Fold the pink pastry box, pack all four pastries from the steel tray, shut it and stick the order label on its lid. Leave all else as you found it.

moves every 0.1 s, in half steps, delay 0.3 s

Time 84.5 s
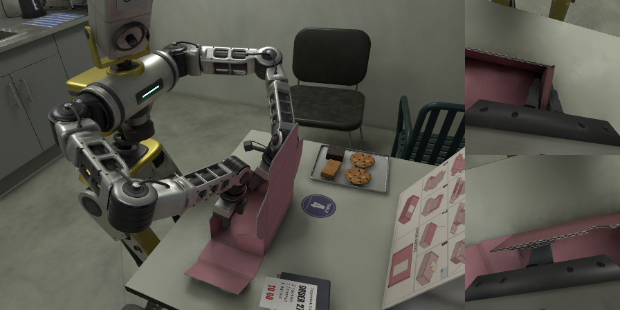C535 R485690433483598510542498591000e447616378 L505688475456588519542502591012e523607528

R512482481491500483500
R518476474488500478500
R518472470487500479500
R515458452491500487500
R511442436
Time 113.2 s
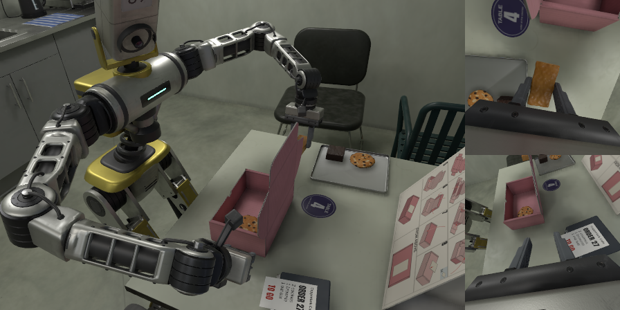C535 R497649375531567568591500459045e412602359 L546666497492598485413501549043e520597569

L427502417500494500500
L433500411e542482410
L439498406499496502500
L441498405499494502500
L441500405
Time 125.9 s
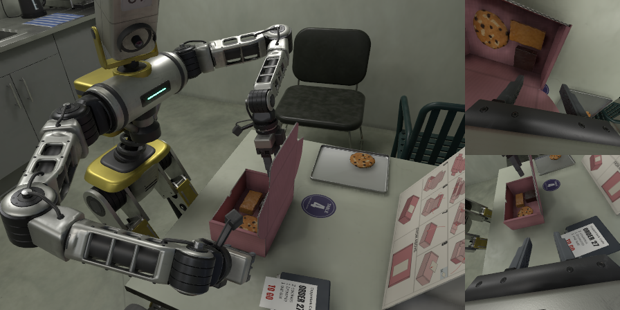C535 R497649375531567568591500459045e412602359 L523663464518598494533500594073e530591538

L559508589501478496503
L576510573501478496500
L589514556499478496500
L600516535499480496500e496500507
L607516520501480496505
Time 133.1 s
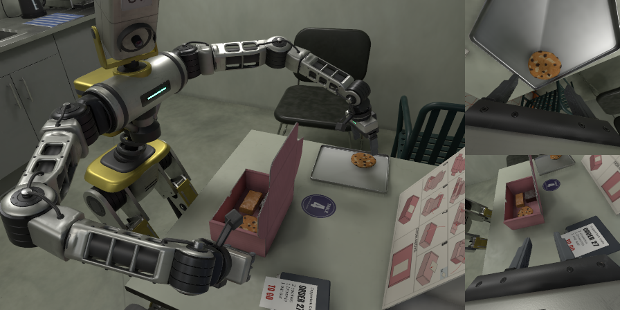C535 R497649375531567568591500459045e412602359 L603675505529595510470500595092e531602541

L502554501
L500542500
L500530500
L500516500
hold
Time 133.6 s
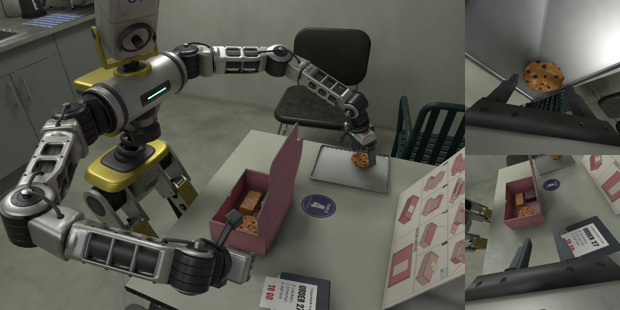C535 R497649375531567568591500459045e412602359 L603687505529595510470500595092e531608538

L500502500
L500502500500500500497
hold
hold
L499500502500500500497
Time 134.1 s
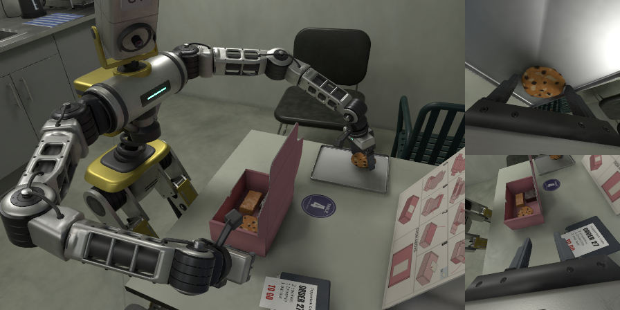C535 R497649375531567568591500459045e412602359 L603690505529595509470500595092e531611537

hold
L500498500500500500497
hold
L500500500500500500497
hold
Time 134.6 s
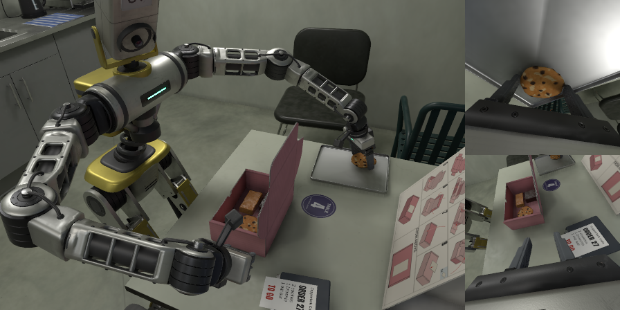C535 R497649375531567568591500459045e412602359 L603690505529595509470500595085e531611537

L500500500500500500497
L500500500500500500497
L500500500500500500497
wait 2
L500490500
L500474500
L500440500
L496408499
L481400501500496500500
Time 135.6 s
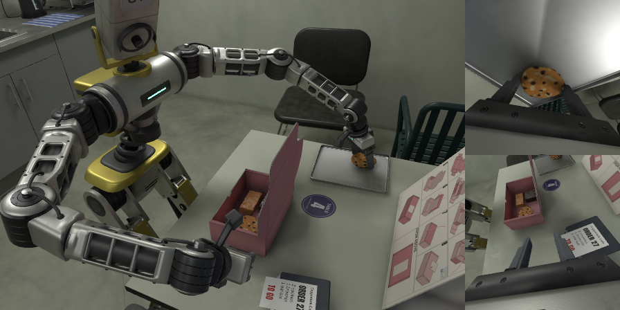C535 R497649375531567568591500459045e412602359 L603690505529595509470500595084e531610537

L458414500500492500500
L427448499500488500500
L402480500500486500500e483470556
L390498498500484500500
L388502497499482502500
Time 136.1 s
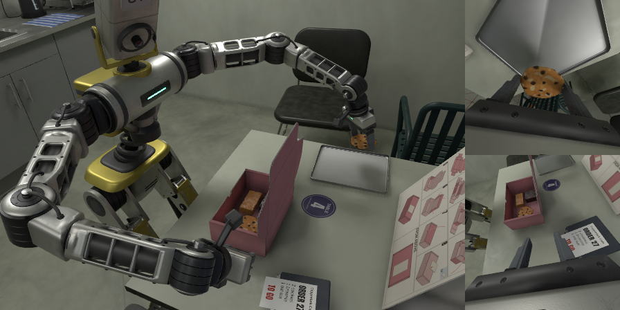C535 R497649375531567568591500459045e412602359 L599668505529595510467500595084e530599546

L387504499499480502500
L387502499499480502500
L388502497501482502500
L389502495501482502500
L390502492500482500500
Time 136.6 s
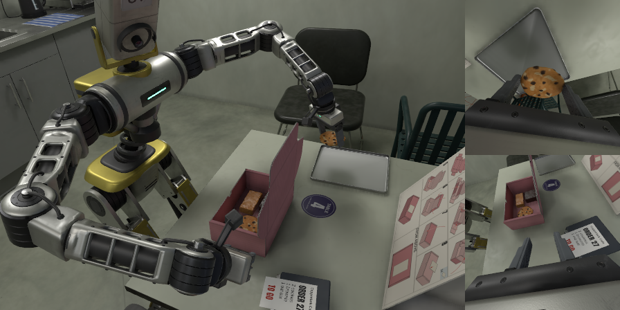C535 R497649375531567568591500459045e412602359 L570666505528595514453501589084e525594560

L390502483500480500500e507492483
L395502466499480502500
L402502450499480502500
L414504432501478502500
L429502418501480502500
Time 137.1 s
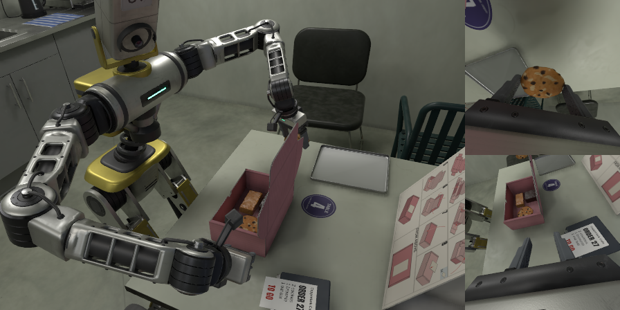C535 R497649375531567568591500459045e412602359 L541666503526595519439501579084e524594562

L443500405499480502500e521496381
L453500400499482502500e510498378
L458500397500482500500
L460500396500482500500
L460500398498484501500
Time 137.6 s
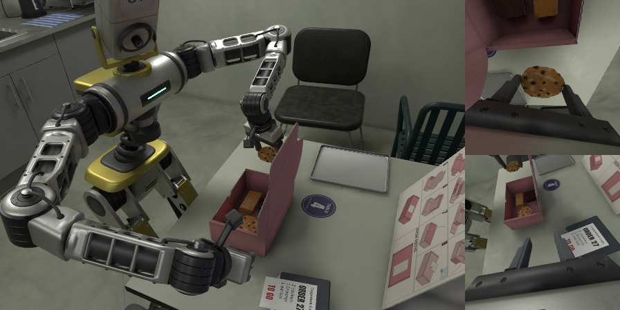C535 R497649375531567568591500459045e412602359 L520666484521595523425500566084e531593536

L460500398498484501500
L460500398498484499500
L462500397500482500500
L462500399500482500500
L464500405498484499500
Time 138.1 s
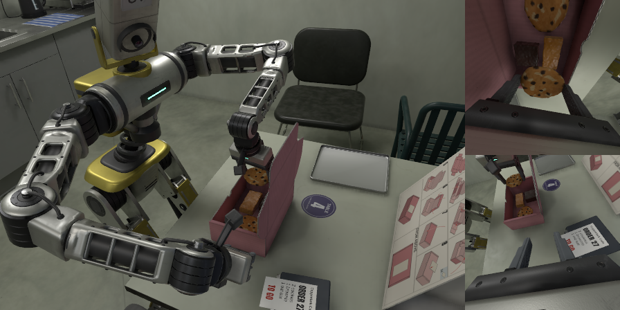C535 R497649375531567568591500459045e412602359 L509666456516595526415500553084e528595505

L476500441
L494500479498498499500
L502500499
hold
L502506501
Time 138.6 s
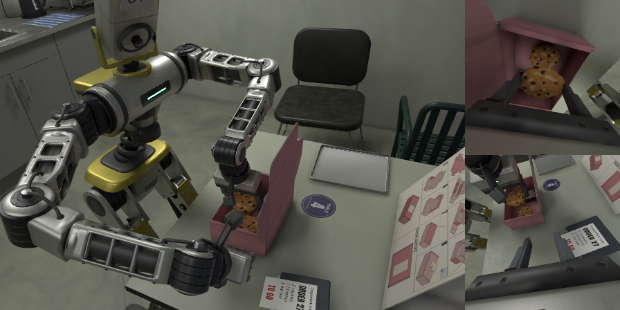C535 R497649375531567568591500459045e412602359 L499666433512595529409500541084e516599483

L504534501
L504564501500498500500
L500578500500498500497
L500574500
L500556500
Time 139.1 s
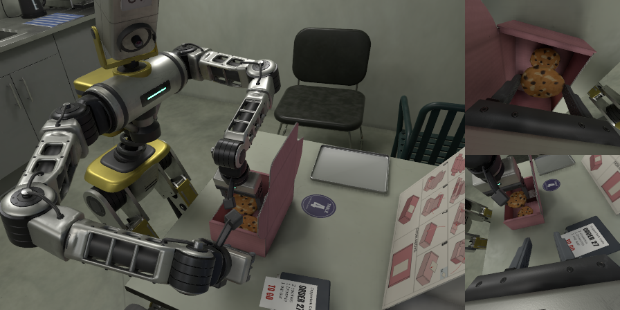C535 R497649375531567568591500459045e412602359 L499669432513595528409500541084e516600483

L500536500
L500520500
L500510500500500500509
hold
hold
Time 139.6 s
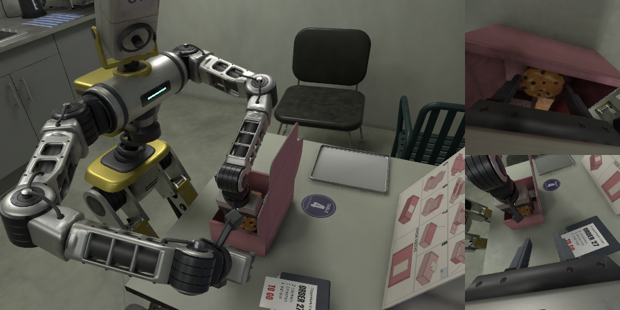C535 R497649375531567568591500459045e412602359 L499686432512595528408500540084e514610481

hold
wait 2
L500454500
L499410502
L500392508
L502402521500500500497
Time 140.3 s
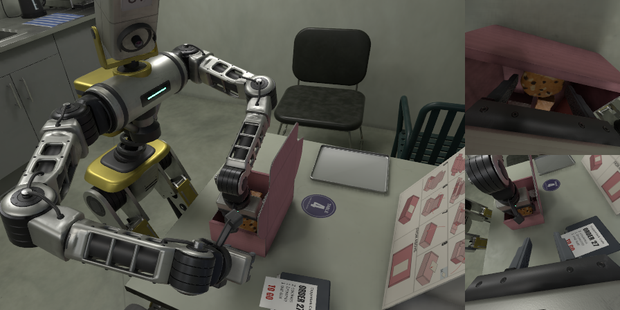C535 R497649375531567568591500459045e412602359 L499687432512595528408500540093e514611481

L510434551495500503500
L517468581488500507491
L528486592480500511500e561482629
L536488588471500514491
L537488584468500515500
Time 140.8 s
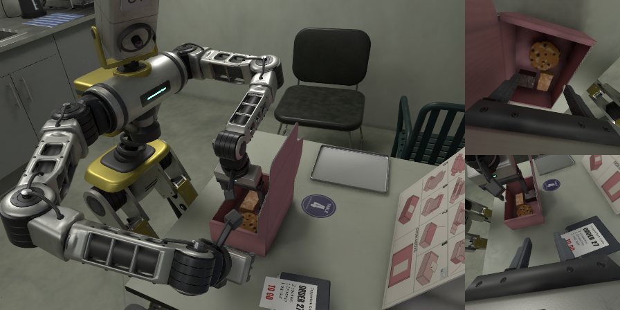C535 R497649375531567568591500459045e412602359 L500664435513595527408501540090e520597489

L538486582466500515492
L540484581466500515500
L540484581468500517491
L541484579468500517500
L543484573466498515492
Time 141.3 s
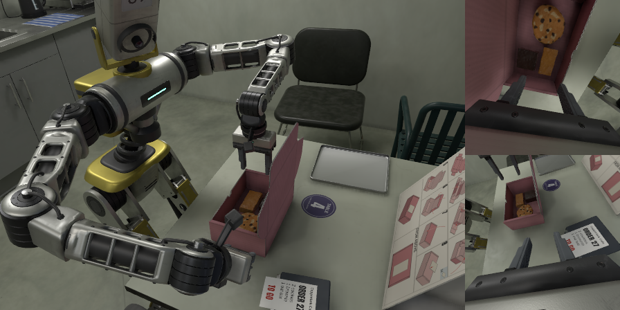C535 R497649375531567568591500459045e412602359 L509659461501600500408501540064e532596529

L547484566466498515500
L552484557468500515491
L559484541466500515500
R503500503 L566484524466500515492
R516500524 L577484502466500515500
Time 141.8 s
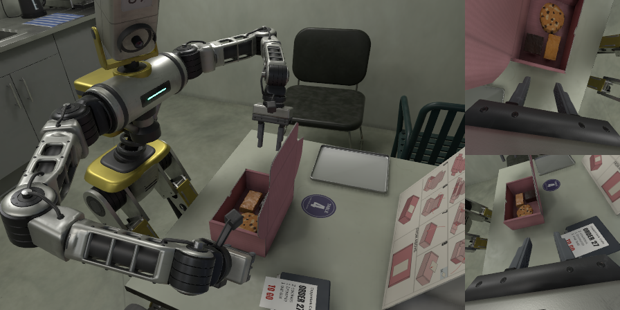C535 R497649375531567568591500459045e412602359 L520655481486594468408500540047e520602570

R528500544500498500500 L582486483467502513495e515502484
R530500547 L575488475471500512500
R524500537500498500500 L559490476479500508500
R515500526 L539494482486500506500
R508498515 L524496489491500503500
